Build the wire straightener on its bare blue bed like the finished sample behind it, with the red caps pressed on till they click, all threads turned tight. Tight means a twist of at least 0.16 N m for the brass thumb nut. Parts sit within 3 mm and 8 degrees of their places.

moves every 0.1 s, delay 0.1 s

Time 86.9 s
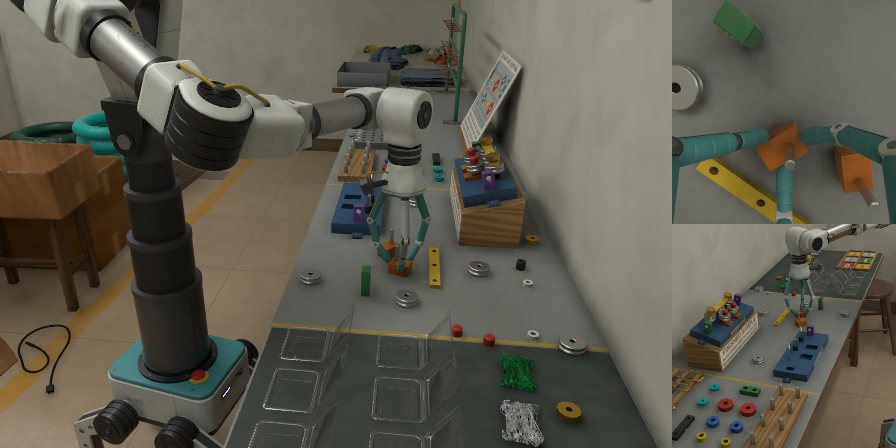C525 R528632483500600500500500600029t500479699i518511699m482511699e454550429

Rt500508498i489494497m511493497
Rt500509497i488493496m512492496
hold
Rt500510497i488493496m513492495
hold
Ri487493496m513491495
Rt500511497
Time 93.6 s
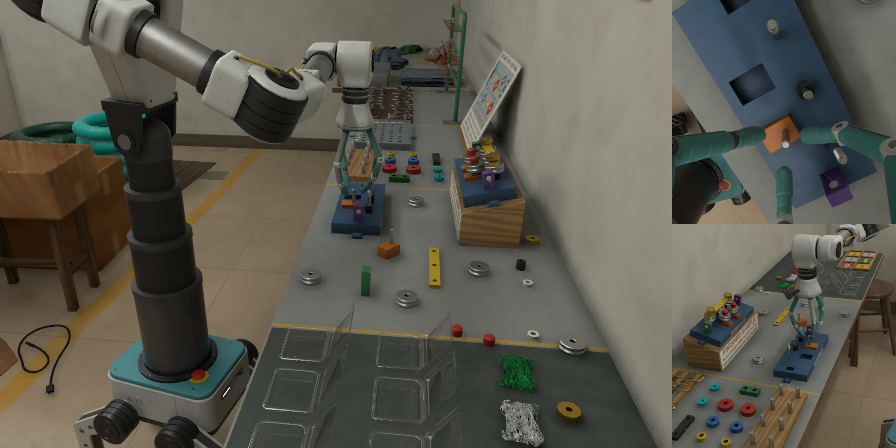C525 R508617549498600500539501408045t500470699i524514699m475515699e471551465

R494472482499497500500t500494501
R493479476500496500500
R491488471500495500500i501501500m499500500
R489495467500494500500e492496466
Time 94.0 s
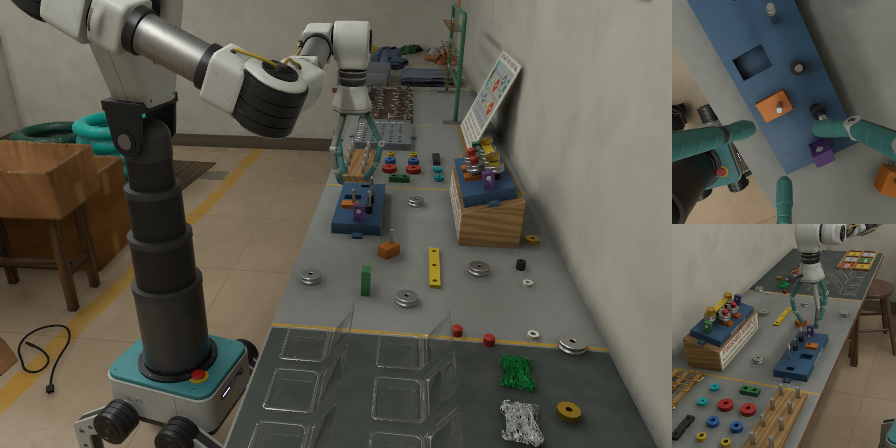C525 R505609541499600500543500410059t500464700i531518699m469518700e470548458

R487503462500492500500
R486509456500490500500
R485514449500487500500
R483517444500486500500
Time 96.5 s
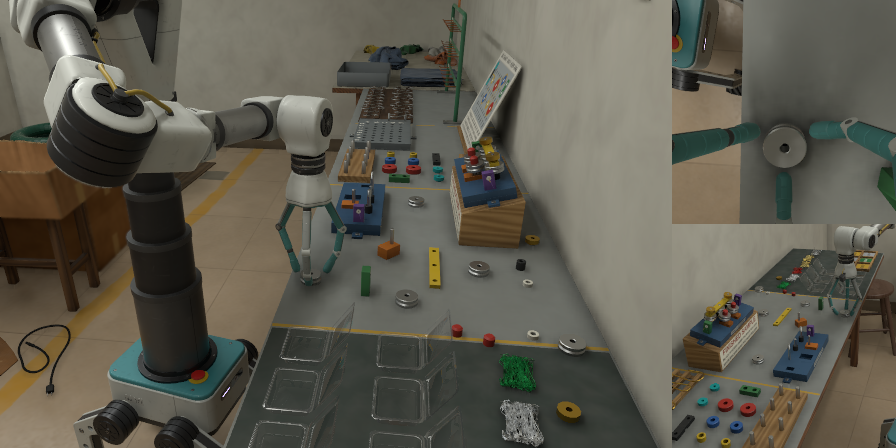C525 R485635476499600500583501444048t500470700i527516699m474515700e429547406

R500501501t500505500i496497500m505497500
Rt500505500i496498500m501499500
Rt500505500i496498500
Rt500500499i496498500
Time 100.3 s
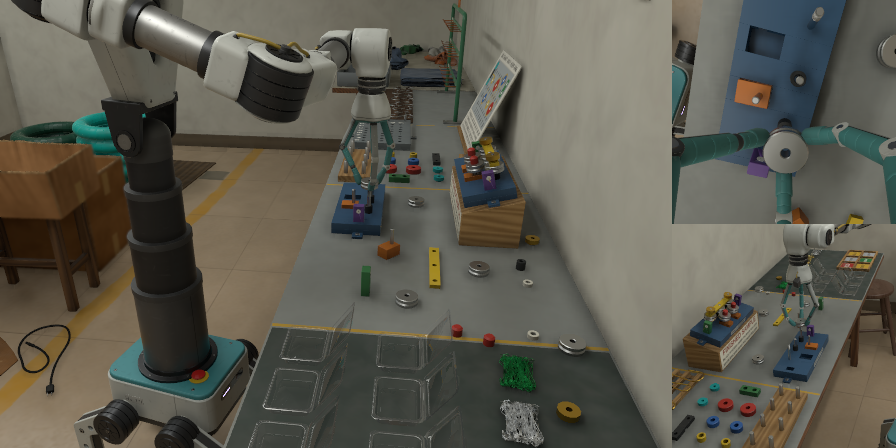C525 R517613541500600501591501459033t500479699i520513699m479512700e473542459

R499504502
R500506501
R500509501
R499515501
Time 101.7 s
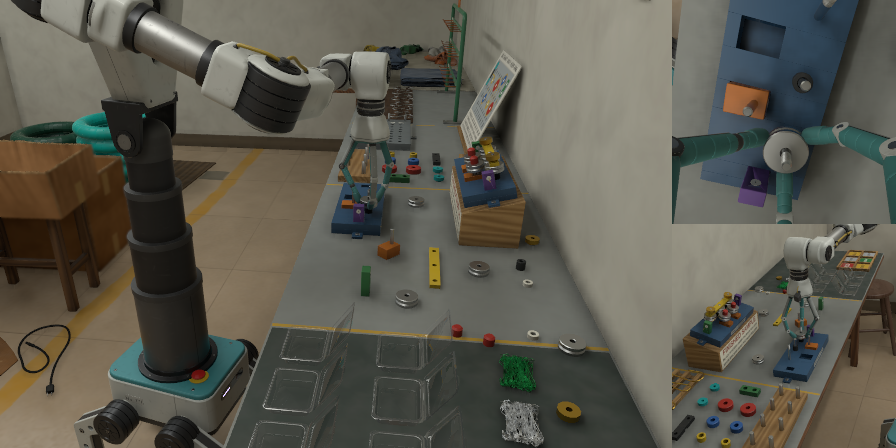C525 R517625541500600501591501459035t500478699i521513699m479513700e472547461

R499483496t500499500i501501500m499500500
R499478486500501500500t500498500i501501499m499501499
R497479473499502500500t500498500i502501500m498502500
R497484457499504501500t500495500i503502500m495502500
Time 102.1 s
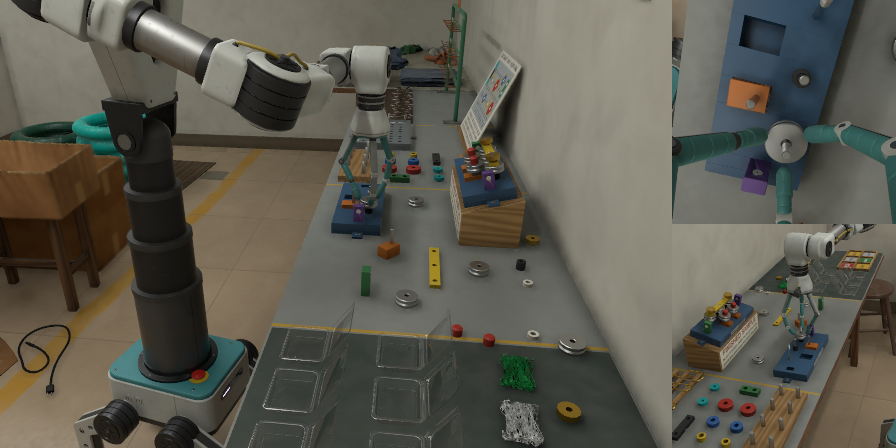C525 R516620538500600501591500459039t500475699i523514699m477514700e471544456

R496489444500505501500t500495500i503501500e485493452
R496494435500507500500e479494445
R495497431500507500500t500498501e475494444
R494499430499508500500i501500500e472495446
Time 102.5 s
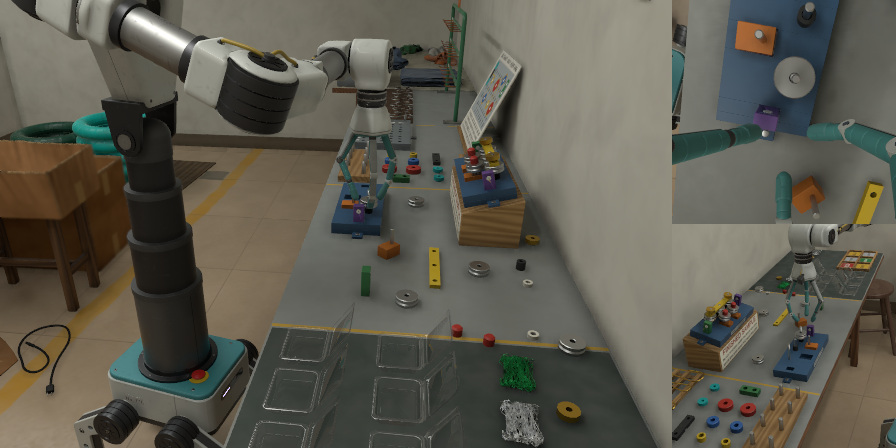C525 R515616520500600501588501453048t500470699i526516699m473515700e465542439

R495499430499509500500e469495449
R495499430499509500500e467494451
R495499430499509500500e465494454
R494500430500508500500e464492456
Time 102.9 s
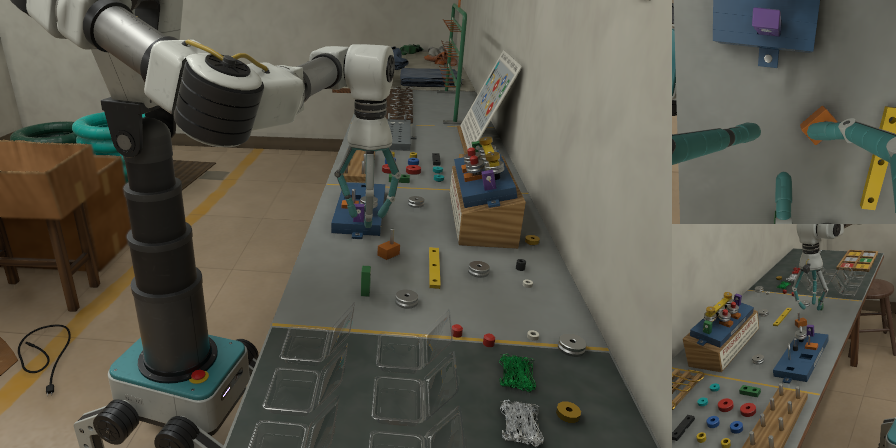C525 R513616495500600500583500445049t500469700i527516699m473515700e453541422

R495502431500508500500
R495504436500507500500
R496508444499505500500
R497512461499503500500
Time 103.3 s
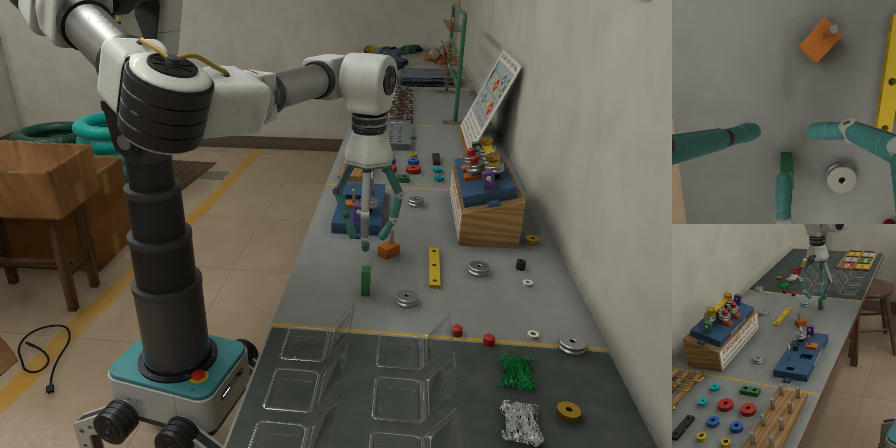C525 R511618472500600501578500437049t500469700i527516699m473515700e441539410

R498514477
R499511491
hold
hold
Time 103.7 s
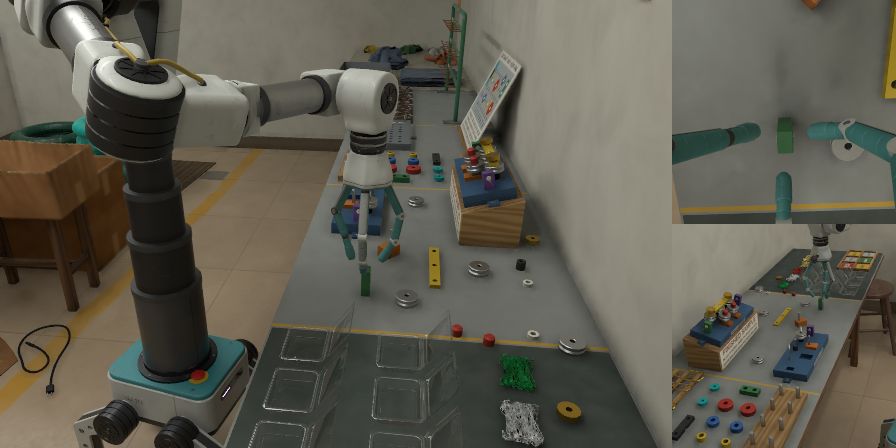C525 R510622464500600500577500436049t500469700i527516699m473515700e438540408

hold
hold
R500507501500499500500t500506500i495497500m506497500
R501516501t500512500i491494500m511494500
R500521501t500513500i490494500m511494500
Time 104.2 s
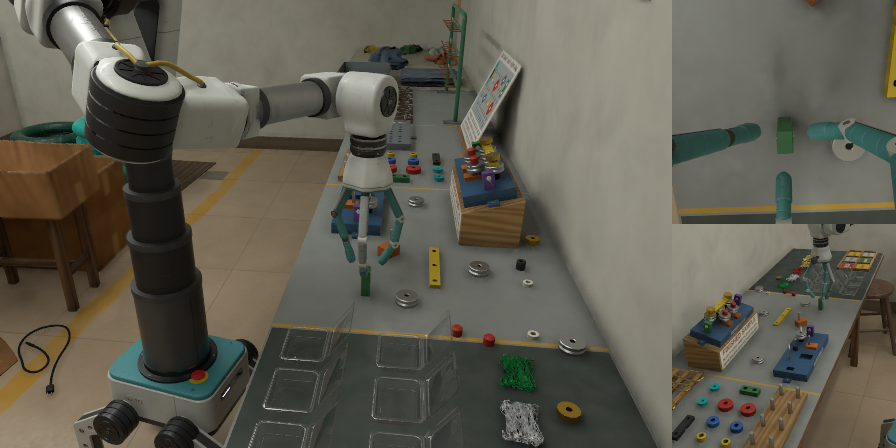C525 R510623464500600500577500436041t500473700i524514699m477514700e438541409

R500519501500499500500t500507500i490494500m510494500
R500513501t500506500i496498500m505497500
R500507501i496498500m503498500
Rt500505498i496498498m505497497
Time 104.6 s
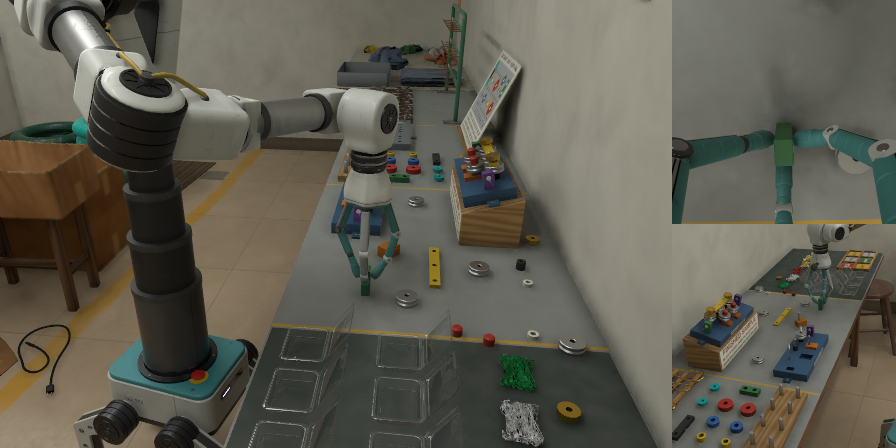C525 R510630464500600500578500437018t500485700i514508700m487507700e437543410

Rt500505498i493495497m507496497
Rt500505498
R499499501t500506498i492494497m508496497
Rt500507498i491494497
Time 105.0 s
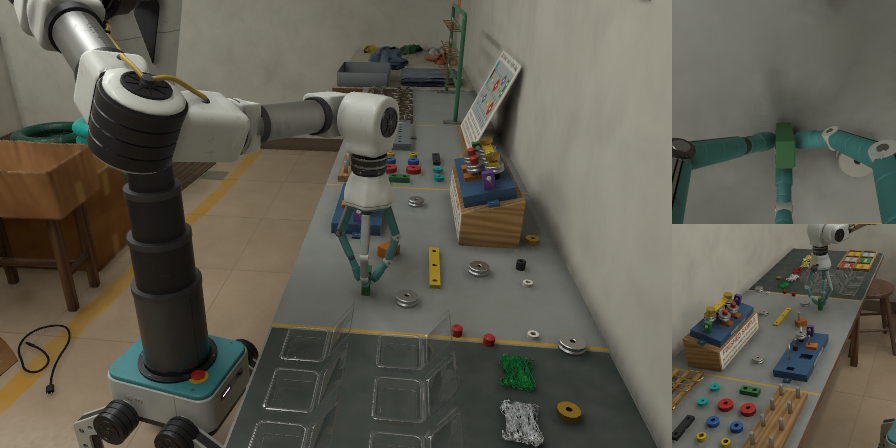C525 R510630464500600500578500437015t500486699i513508699m489506699e437543410

Rm508496497
Rm509496497
Ri490493496
Rt500507497m509495497
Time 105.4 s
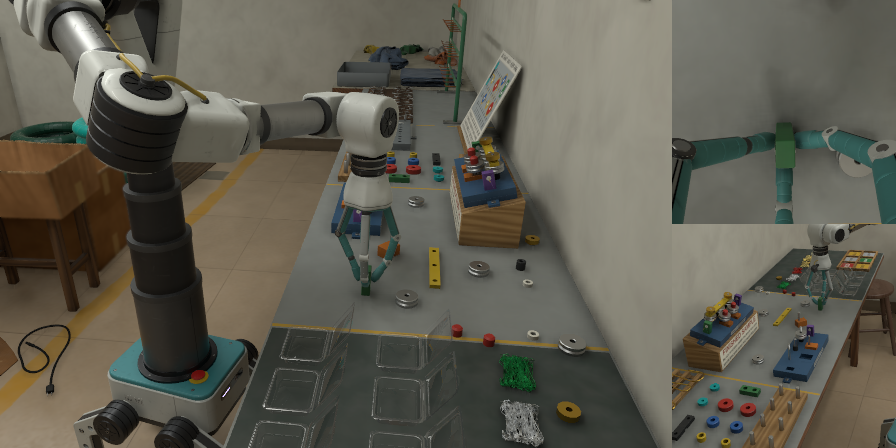C525 R510630464500600500578500437014t500487699i513508699m489507699e437543410

hold
hold
Rt500508498i489492496m510495497
R499496505
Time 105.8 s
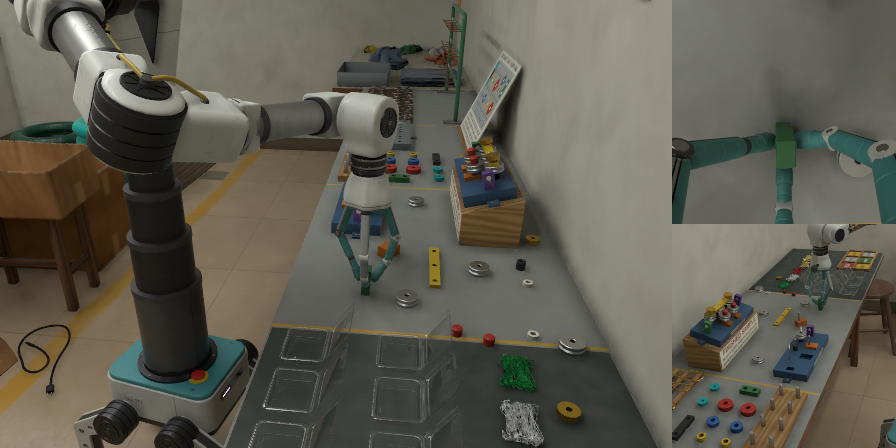C525 R510630464500600500578500437014t500487698i513508699m490506699e437543410

R499490510500498500500i488492495m510495496e505494501
R498483523500494500500t500509497
R496478537500488500500
R494477552500481500500m511495496
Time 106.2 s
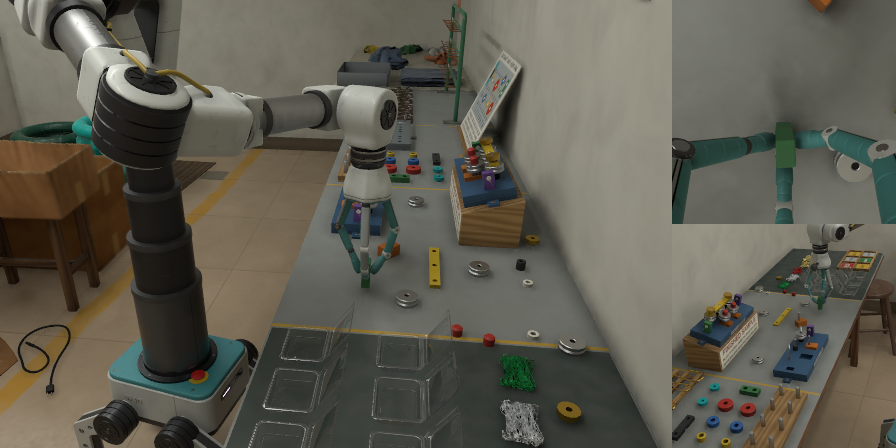C525 R510626470500600500581500442014t500487699i513507699m490506699e440542411

R493476561500476500500i487491495
R493476566500471500500e532493526
R493477567500468501500
R493477567501466500500
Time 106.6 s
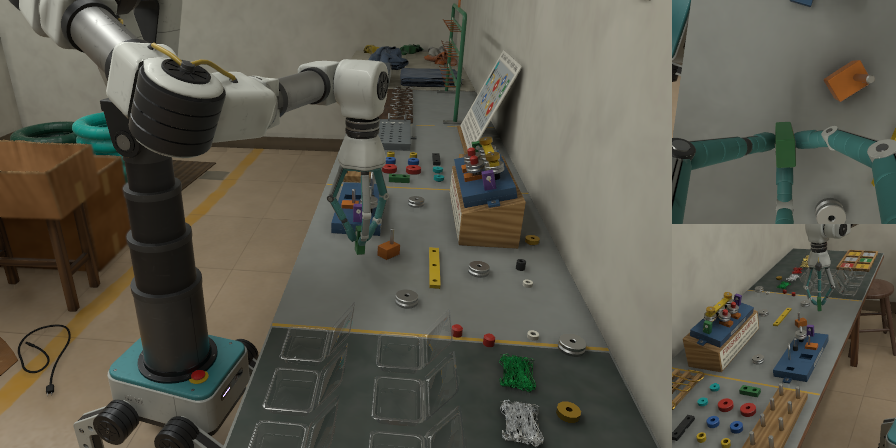C525 R508618490500600500595500469013t500487699i513507699m490506699e451540419

R493478567501465500500
R492477567501465500500
R492477567501466500500
R493477566501469500500e530488541
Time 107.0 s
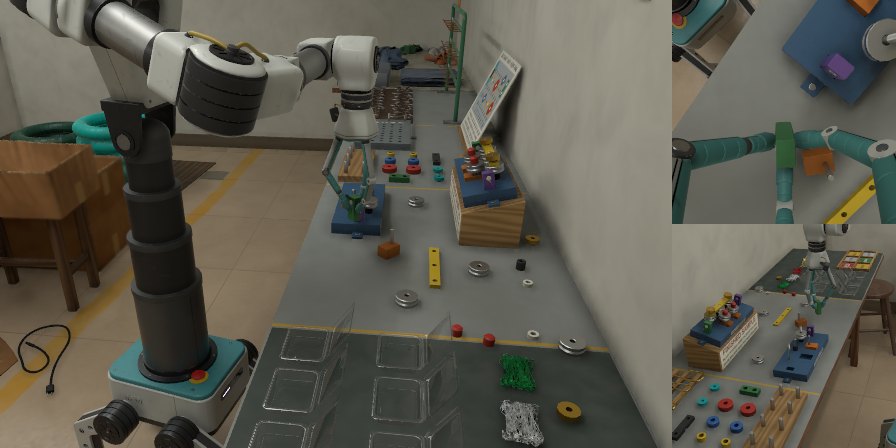C525 R507611513500600501600500510013t500487699i513507699m490506699e462537432

R493479563501473500500e528487542
R494481555501479500500
R495485543501486500500
R497490528501492500500
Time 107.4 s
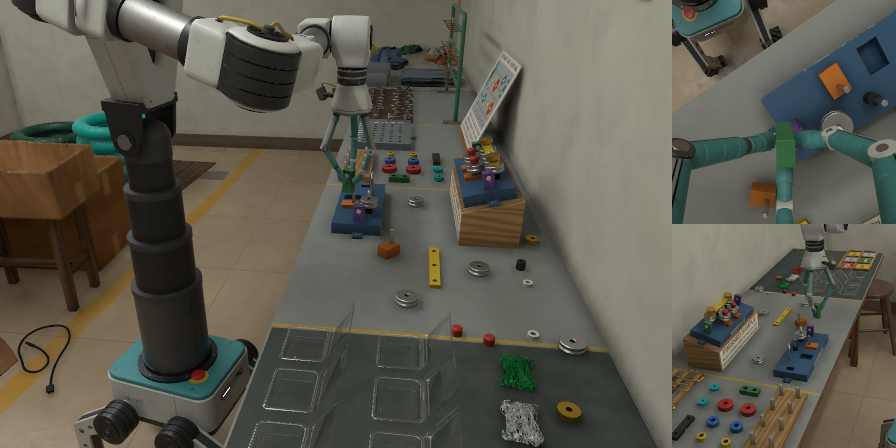C525 R505605532499600502593500536013t500487699i513507699m490506699e471534446

R498494514
R499497506
hold
hold
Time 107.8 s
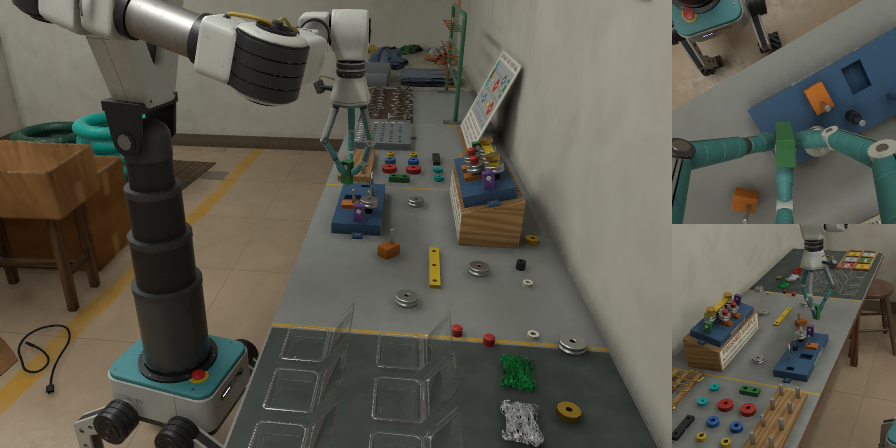C525 R505604535499600503592500539013t500487699i513507699m490506699e472533448

B500500501
B503500508
B509501521
B515501537
B521502552
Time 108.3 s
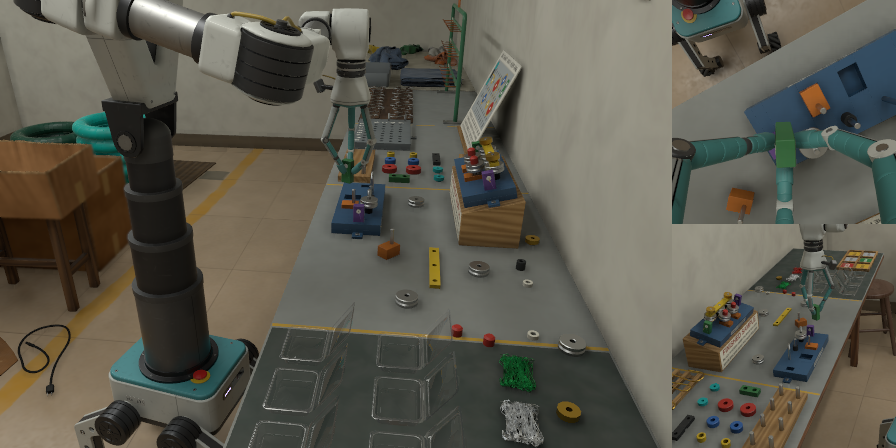C525 R507604539499600503590499543013t500487699i513507699m490506699e480533451

B525503563
Rt501509497i486491494m510495496 B529503571
B530503575
B531503575
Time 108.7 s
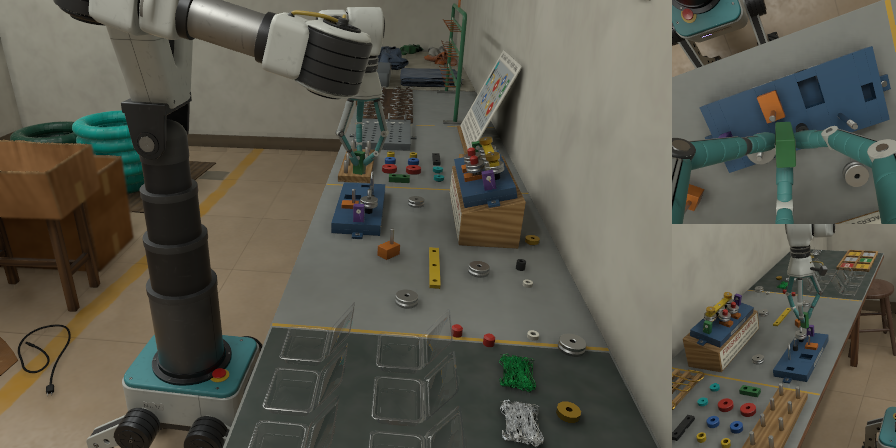C525 R514604557498600503581500559013t500487699i513507699m490506699e505533467

B529504572
B526503565
B522502555
R498499501500500499500 B517501542
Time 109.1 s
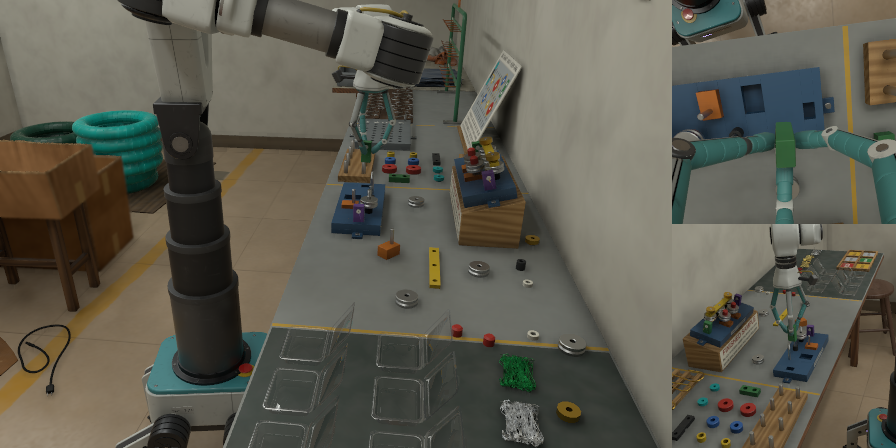C525 R519604578498600502568500573013t500487699i512507699m490506699e527533487

R498499499 B510501526
B504500511
hold
Rt501509497m509495497
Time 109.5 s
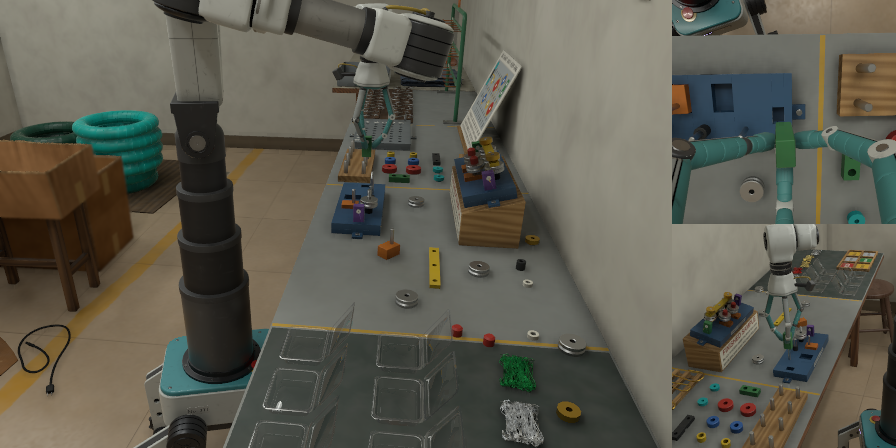C525 R519604584498600502563500578013t500487699i512507699m490506699e532533492

hold
hold
hold
R499501501
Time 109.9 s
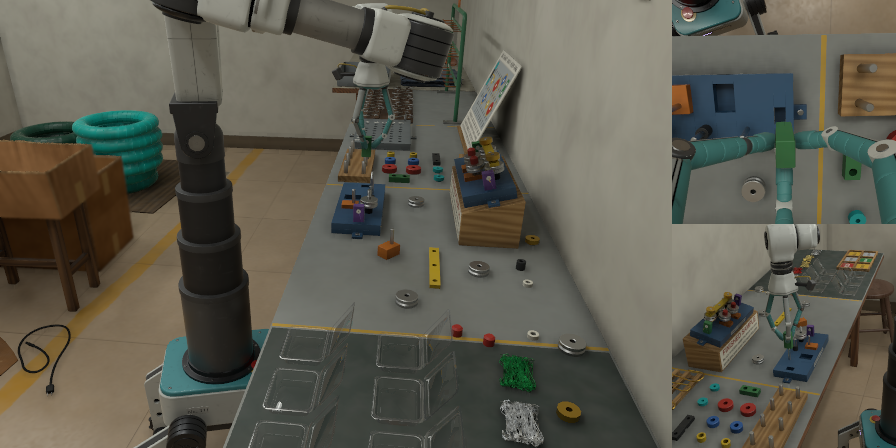C525 R519604584498600502563499578013t500487699i512507699m490506699e531533491

R499508500
R499518499501501500500
R499532497501501499500
R499542496502502499500
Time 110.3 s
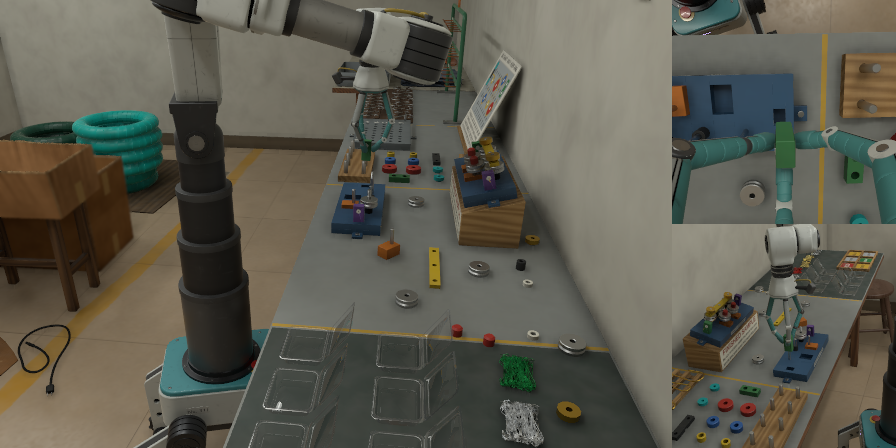C525 R519609584499600503564499577013t500487699i512507699m490506699e531536491

R498542497
R499533498
R499519500t501509497i486490493
hold
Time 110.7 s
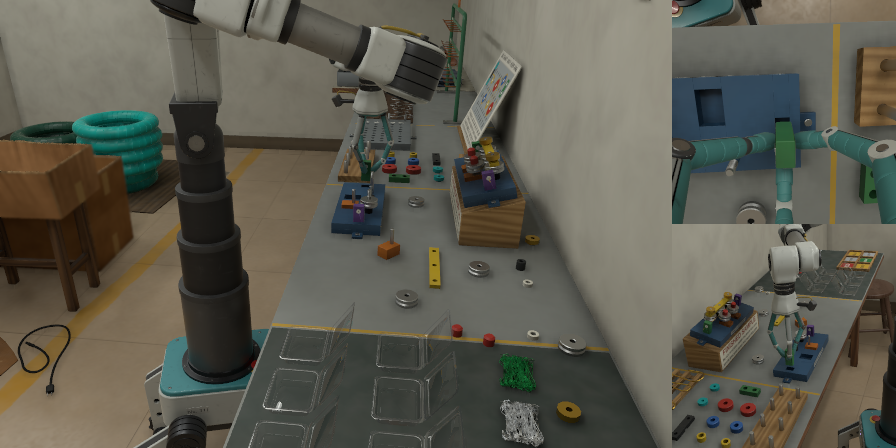C525 R519621583499600504565498576013t500487699i512507698m490506699e528543489

Rt501509497i487490494
hold
hold
R499500501498498498500
R499501502495497497500
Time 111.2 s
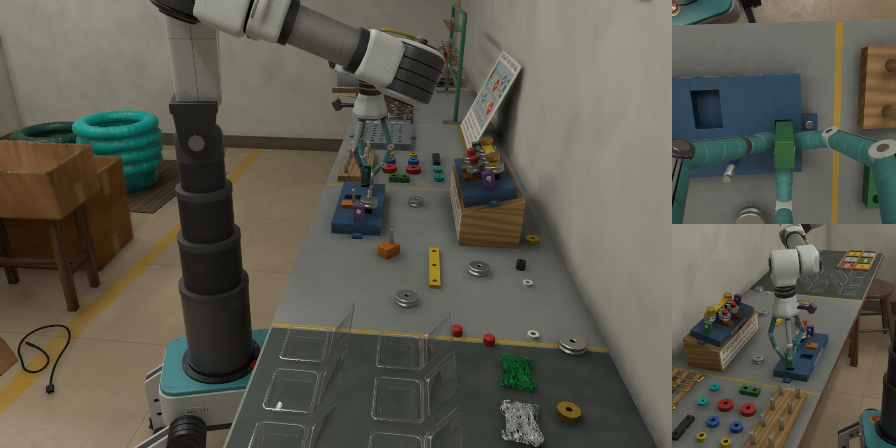C525 R519622583499600504564497577013t500487699i512507698m490506699e528543489

R498502502
R498502502
R499502501499499499500
R499502500t501509497i488490495m510496496
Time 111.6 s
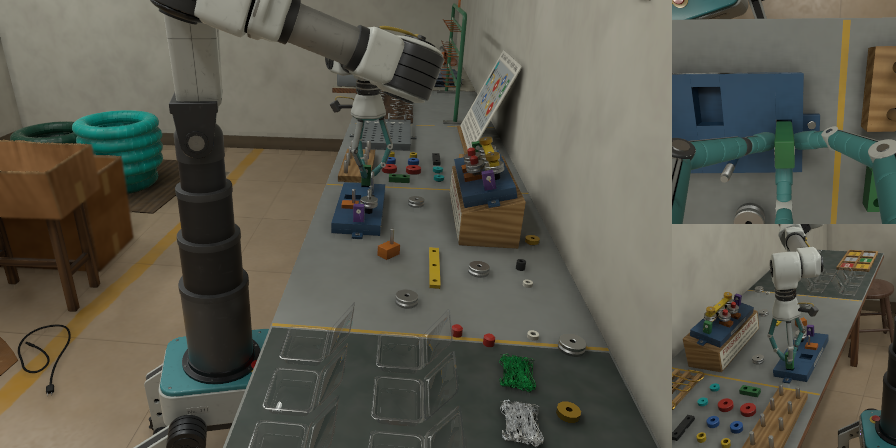C525 R519623583502600500562499578013t500487699i512507698m490506699e528543492

R499504501
R499506501
R499509501
R499510500
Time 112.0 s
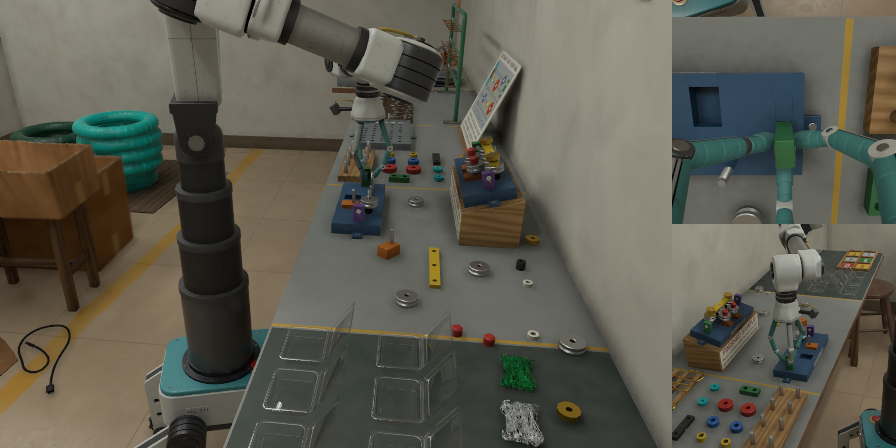C525 R519625583502600500562499579013t500487699i513507698m490506699e528544492

R499508500
hold
hold
hold
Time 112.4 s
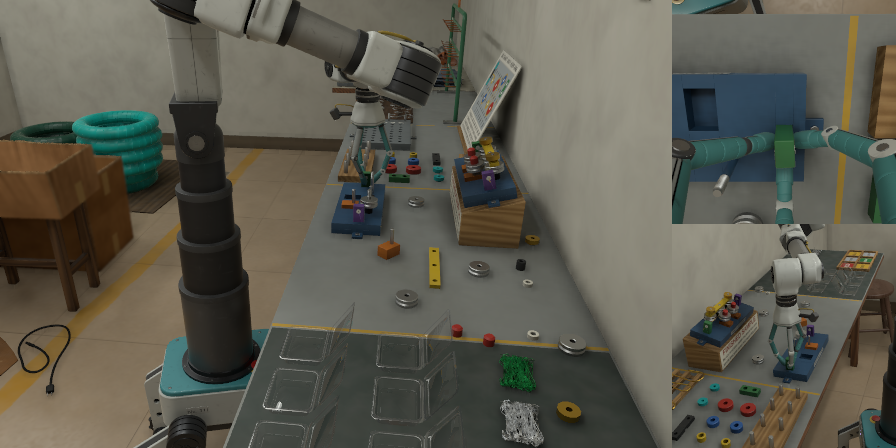C525 R519627583502600500562499579013t500487699i513507698m490506699e527545492

Rt501507498i491493496m507497498
R499497501t500502499i497498499m502499499
R499488501t500499500i501500500m499500500
R499477501t500499500i501500500m499500500e506486500
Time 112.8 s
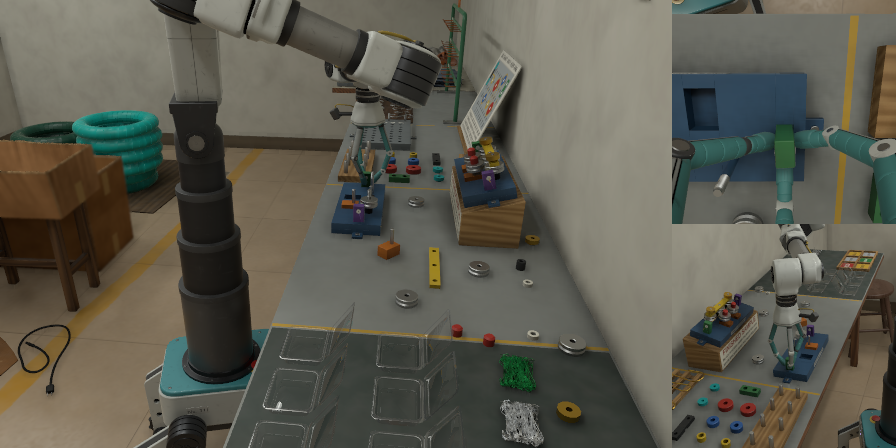C525 R519627583502600500562499579016t500485699i514508699m489507699e527545492

R500465499t500498500i501501500m499501500
R501458497t500498500i502501500m498501500
R504457493500501500500t500494500i505503500m494504500
R507459490500502500500t500492500i507504500m491505500
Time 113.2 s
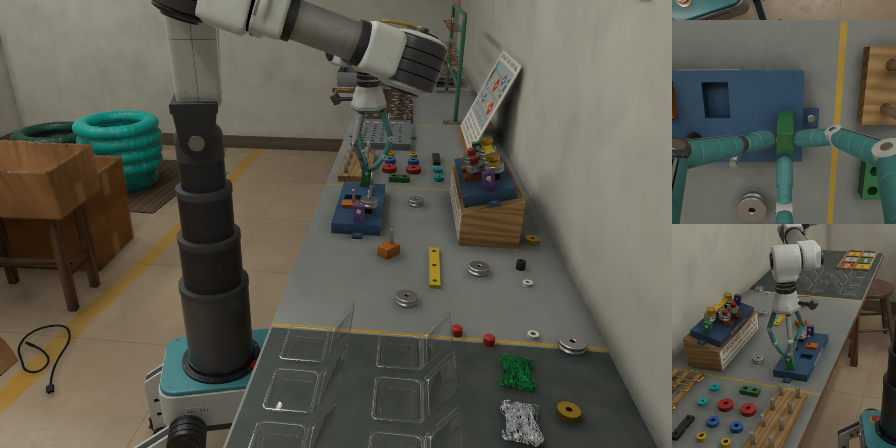C525 R520614582502600500562498579023t500482699i517510699m486508699e530538491

R512465484499503501500
R515469480499504501500t500497501i502501501
R519476474499504501500m498501501
R522481469500505500500t500499500m499500500
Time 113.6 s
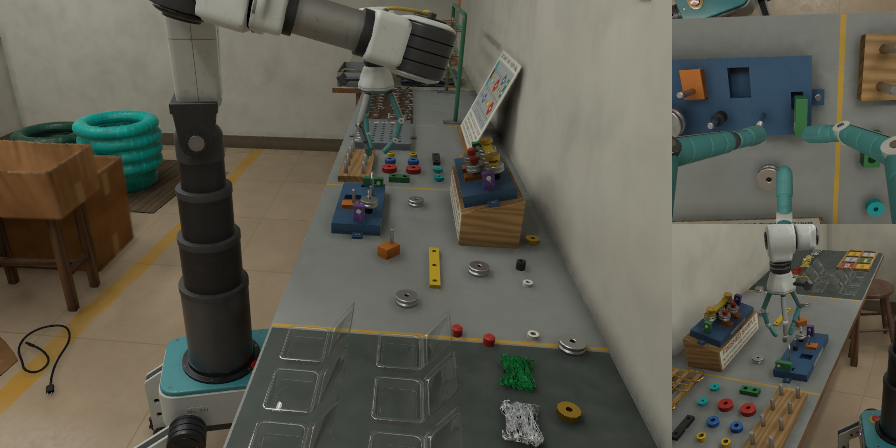C525 R525603575501600500565499576037t500475700i522512700m479513699e532532484

R527487462500506500500m499500500
R531490457500508500500e500490454
R536492451500510500500e497490450
R538493448500511500500i501500500e495489449
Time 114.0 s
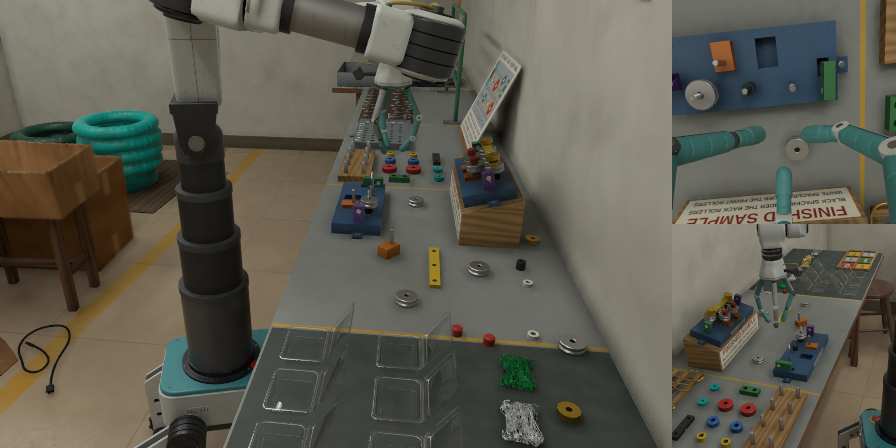C525 R535600561501600500571499570037t500475699i521512700m478513699e532529469

R539494446500511500500
R540495445500512500500
R541495445500512500500
R541494445499513500500
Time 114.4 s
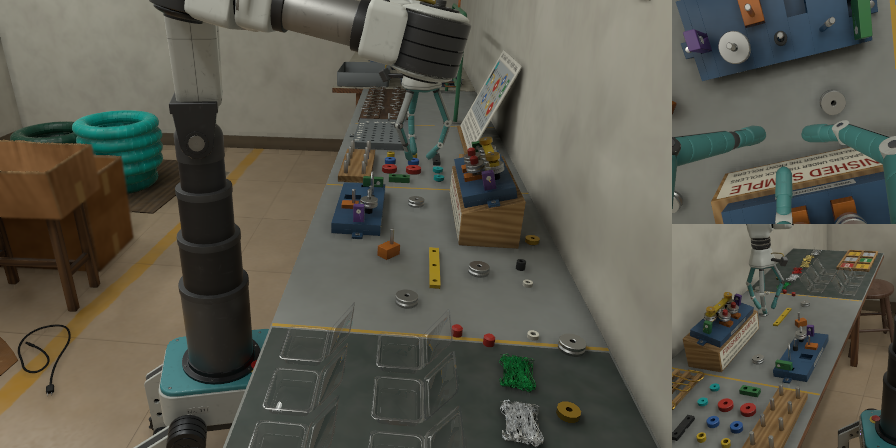C525 R548598542501600500580499560038t500475699i522512700m478513699e528527452

R540494446499513500500
R540494446499513500500
R540494446500513500500
R540494445500512500500e486490468
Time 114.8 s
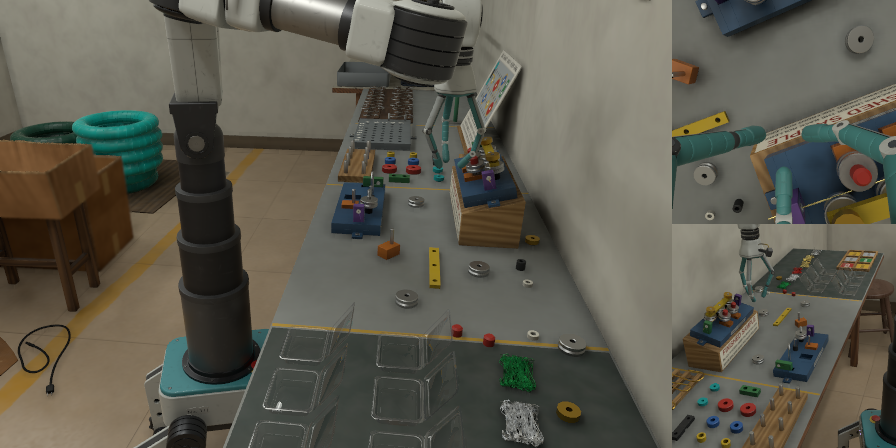C525 R562597523501600500588500547038t500475699i522512700m478513699e523525440

R540494445500512500500
R539494446500511500500
R536495451499510500500
R531497457499508500500
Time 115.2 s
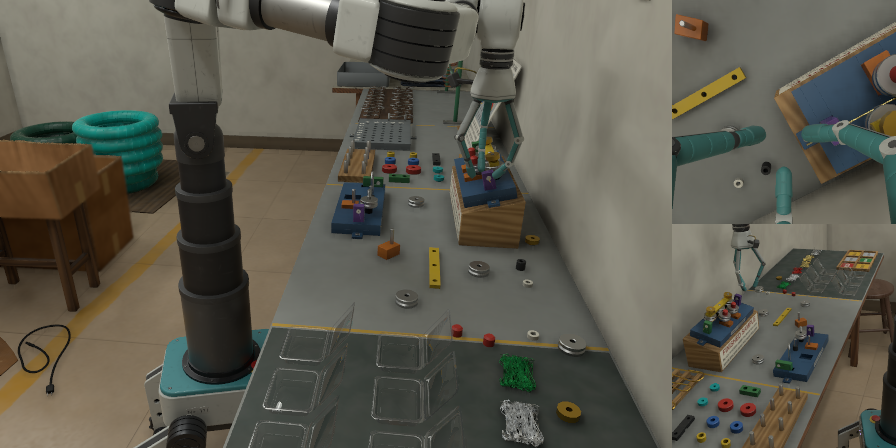C525 R575595504500600500594500535038t500475699i522512700m478513699e519522431

R525502465499507500500
R521507470500506500500
R518514475500505499500
R516519478500504499500
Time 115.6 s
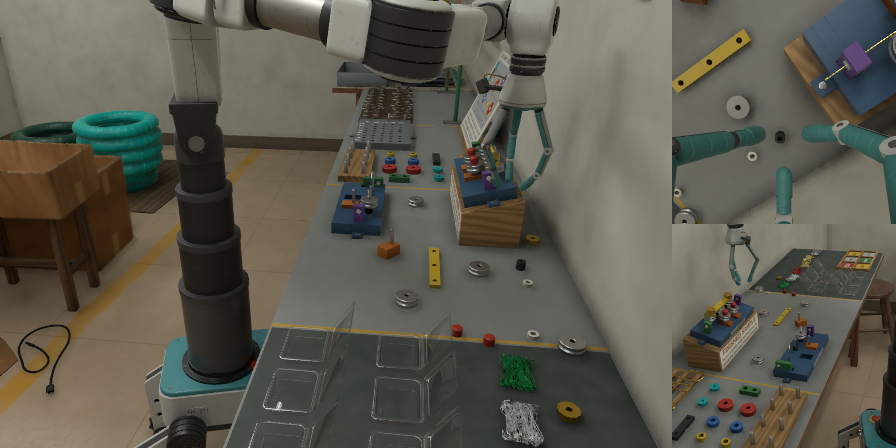C525 R583597493499600500596500528038t500475699i522512700m478513699e517522428

R514527482499504499500e498507499
R511534484499504500500
R509541488
R506546491
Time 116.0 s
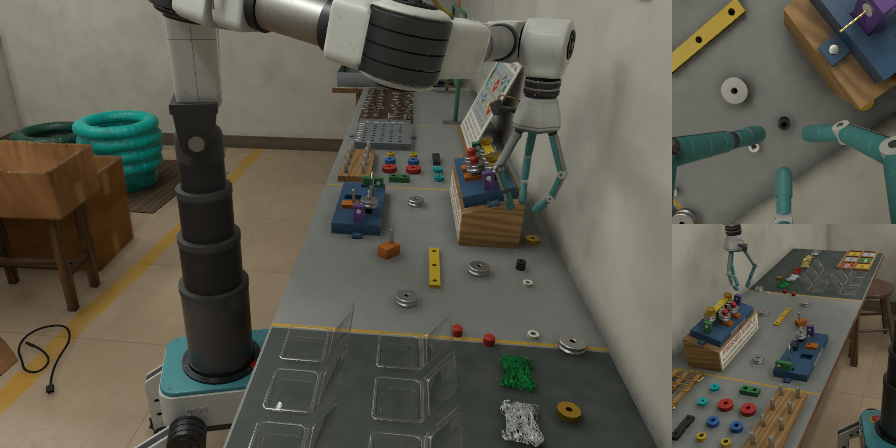C525 R587608487499600500597501524038t500475699i522512700m478513699e517525429

R503551495
R501552498
R500546500
R499534500
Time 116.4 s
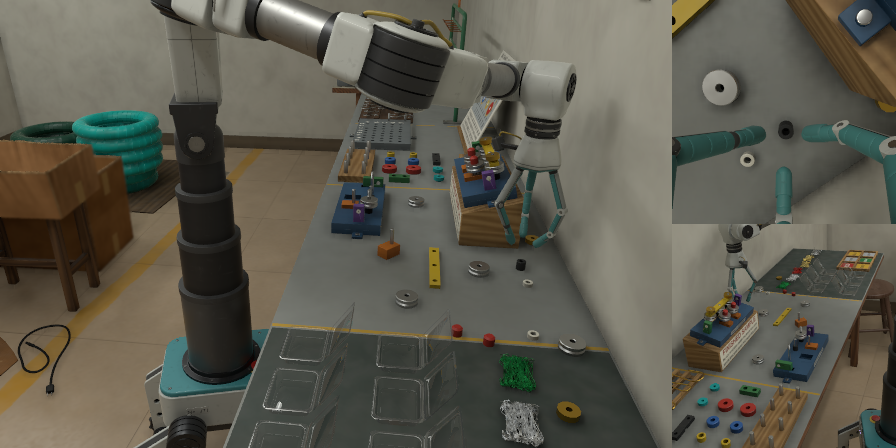C525 R588626485499600499597501523038t500475699i522512700m478513699e517533431

R499519500
hold
hold
hold
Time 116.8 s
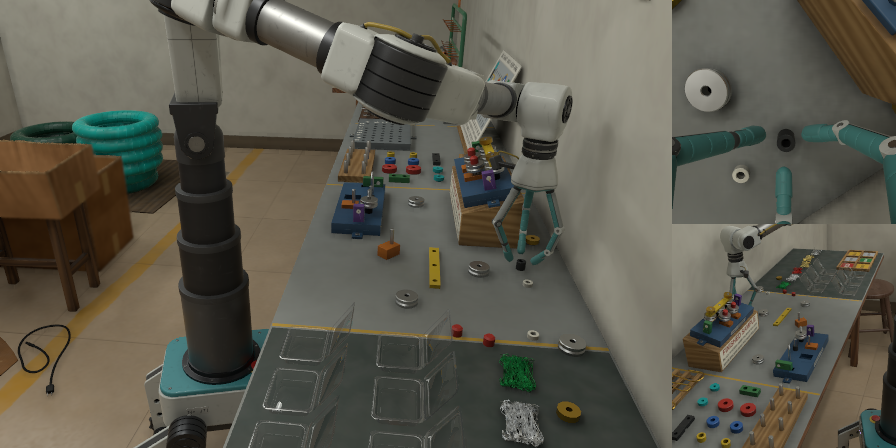C525 R588631485500600500597501523038t500475699i522512700m478513699e516535432

R499499501
hold
R499502502t500505500i494497500m505497500
R499508502t500511500i490495500m509495500
R499512502t500511500i490495500m510494500
R500511502t500503499i495497498m505497499e500503504
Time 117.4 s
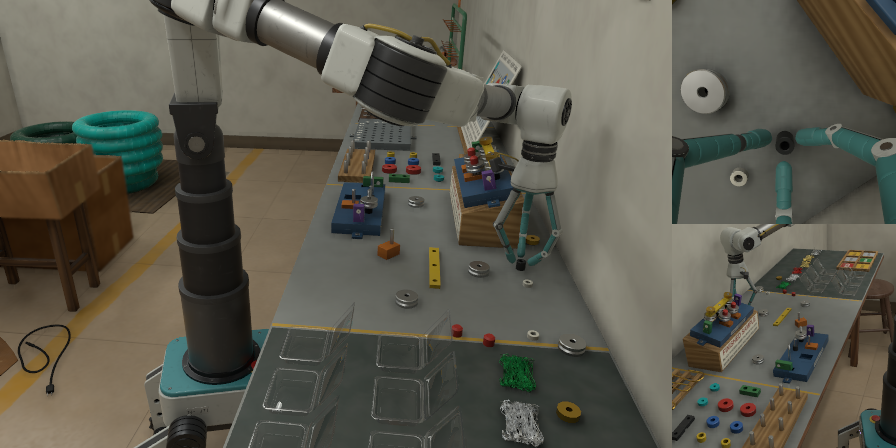C525 R588633485499600500597501523018t500485699i513508700m486508699e516537433

Rt500501500i498499500m501500500e501500503
R499501501t500503500i496498499m504498499
R499499501t500509498i490494497m510494497
Rt500513495i484490493m516490493
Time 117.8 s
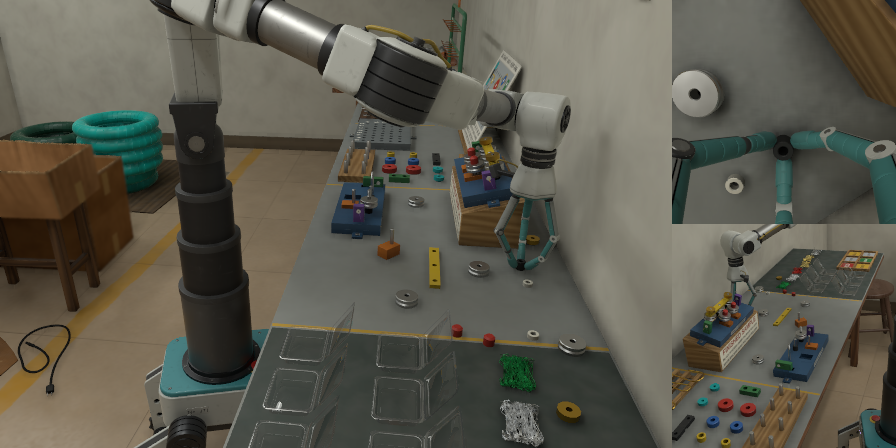C525 R588635485500600500597501523014t500486699i511506699m488507699e517537434

Rt500513495i483490493m517490493
hold
hold
hold
R499489501
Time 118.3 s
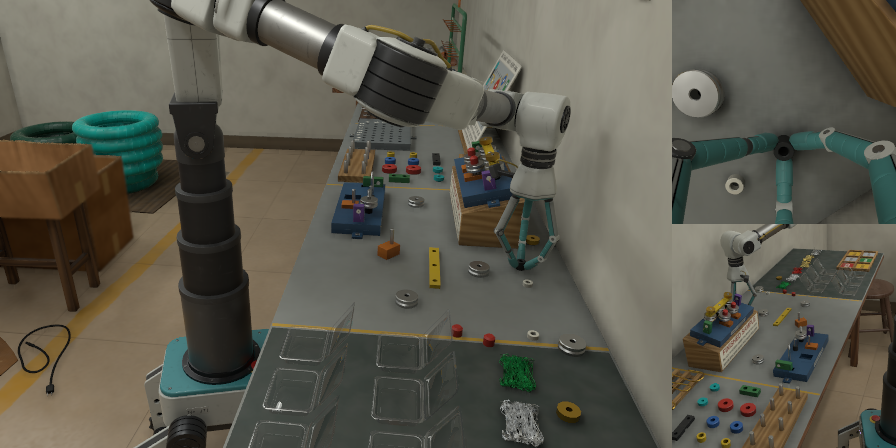C525 R589635485500600500597501523012t500488698i510506699m489507699e517537434

R499478501
R499461501
R498449501
R497441502
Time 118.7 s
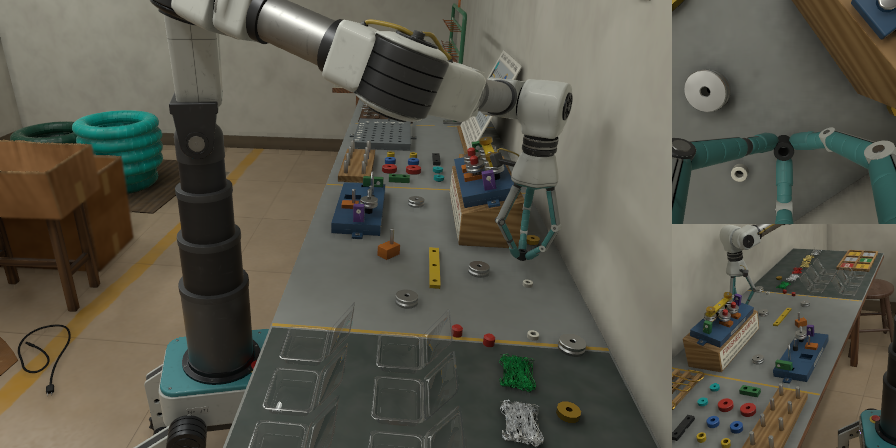C525 R589625486500600500597500523012t500488698i510506699m489507699e517533431

R495440504500500500500e501474490
R493444508
R491449510
R488456513
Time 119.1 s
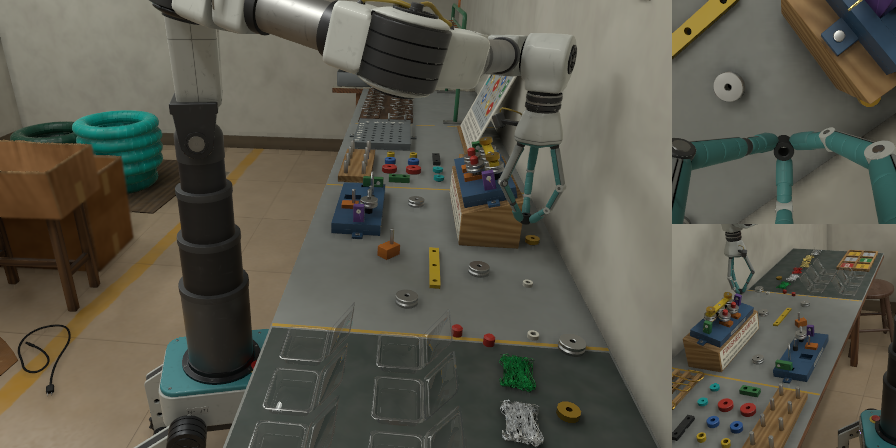C525 R587606488500600500597500523012t500488698i510506699m489507699e517525428

R486463515
R484470518500501500500
R482477521
R480484524
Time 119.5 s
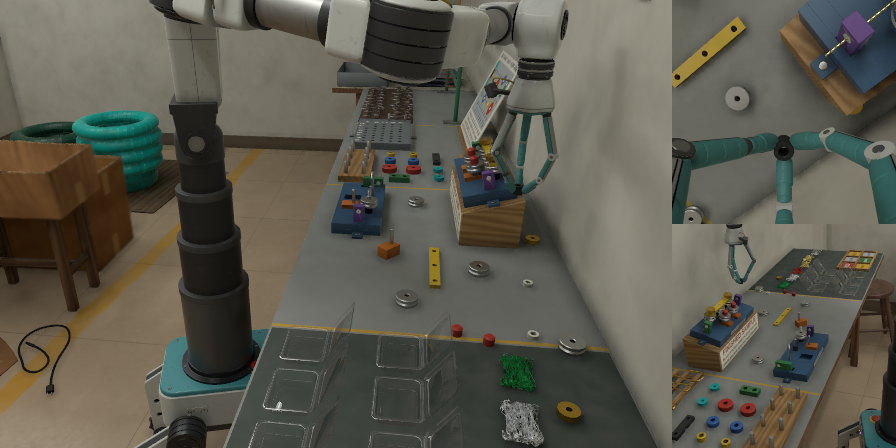C525 R582596493500600500597500523012t500488698i510506699m489507699e517521428

R478491527500501501500
R473499533
R467504539500501501500e505503509
R461508546501501500500
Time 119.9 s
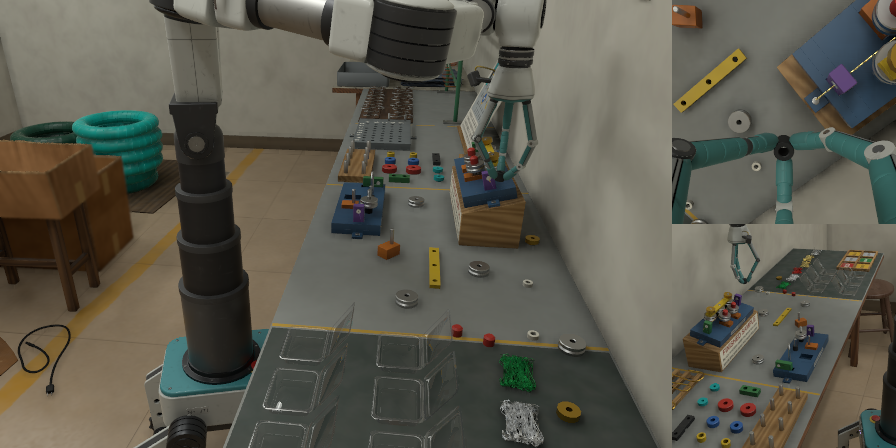C525 R574594503500600500598500522012t500488698i510506699m489507699e519522431

R458509550501502500500
R456511552
R456511553500502501500
R455512553500502501500
